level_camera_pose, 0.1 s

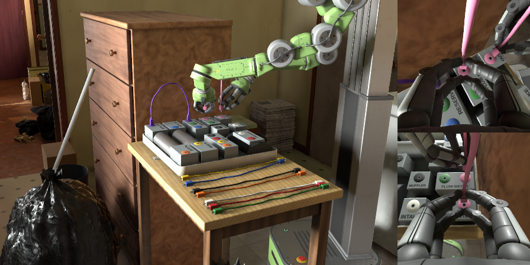R 119 501 1917, -65 69 -31, -43 -1 90, 3, tips 19 -9 147, 18 10 147, -18 5 146, -18 -6 146. L 29 499 1864, 6 72 69, 100 0 -8, 2, tips 18 9 145, 18 -9 146, -18 -5 146, -18 5 146. Base. Camera 636, 0 31 95, 100 0 0
R530625729435569469457499590003t500500500i500500500m500500500r500500500 L507625716506572569600500492002t500500500i500500500m500500500r500500500 B500500500

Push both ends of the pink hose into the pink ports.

R530629729436571470457499590000t500509496i500485493m500487494r500513494 L507628716505574567600500493000t500484492i500524487m500524485r500474484
